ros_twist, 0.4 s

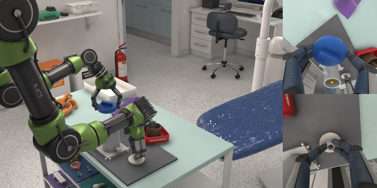R 518 -87 910, 0 0 -100, -21 -98 0, 11, tips 0 -15 144, 12 13 147, -12 15 146. L 565 187 1000, 0 0 -100, 78 -62 0, 78, tips 0 48 145, 12 -47 146, -12 -48 147. Base. Camera -121 -976 1665, 55 73 -42, 79 -61 -3

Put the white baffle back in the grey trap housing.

right_twist: {linear: {x: 0.000, y: 0.004, z: 0.189}, angular: {x: 0.00, y: 0.00, z: 0.00}}
right_gripper: {position: 0.000}
right_thumb: {thumb_x: 0.000, thumb_y: 0.000, thumb_z: 0.000}
right_index: {index_x: 0.000, index_y: 0.000, index_z: 0.000}
right_middle: {middle_x: 0.000, middle_y: 0.000, middle_z: 0.000}
left_twist: {linear: {x: 0.000, y: 0.000, z: 0.000}, angular: {x: 0.00, y: 0.00, z: 0.00}}
left_gripper: {position: 0.063}
left_thumb: {thumb_x: 0.000, thumb_y: 0.000, thumb_z: 0.000}
left_index: {index_x: 0.000, index_y: 0.000, index_z: 0.000}
left_middle: {middle_x: 0.000, middle_y: 0.000, middle_z: 0.000}
cmd_vel: {linear: {x: 0.000, y: 0.000}, angular: {z: 0.000}}
